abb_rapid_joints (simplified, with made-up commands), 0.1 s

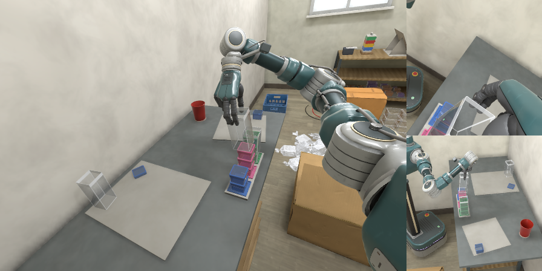R joints 96 116 -65 103 129 -110 -51, 208 -469 278, -16 0 -99, 55 83 -9, 57, tips 16 11 124, 24 83 125, 6 83 125, -11 43 56, -22 42 51. Torso joints 608. Base. Camera 339 59 577, -2 -83 -56, -99 11 -13
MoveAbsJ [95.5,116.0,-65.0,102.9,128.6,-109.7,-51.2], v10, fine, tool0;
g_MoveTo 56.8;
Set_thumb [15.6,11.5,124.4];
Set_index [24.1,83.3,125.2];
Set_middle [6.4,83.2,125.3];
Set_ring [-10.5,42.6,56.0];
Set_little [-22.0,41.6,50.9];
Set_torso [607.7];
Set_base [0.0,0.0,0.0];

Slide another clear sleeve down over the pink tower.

MoveAbsJ [95.6,116.4,-65.2,103.2,128.3,-109.8,-51.8], v20, fine, tool0;
g_MoveTo 42.0;
Set_thumb [17.0,30.3,122.2];
Set_index [23.5,74.6,124.6];
Set_middle [6.0,73.5,123.2];
Set_ring [-10.8,42.8,55.8];
Set_little [-21.3,40.8,51.5];
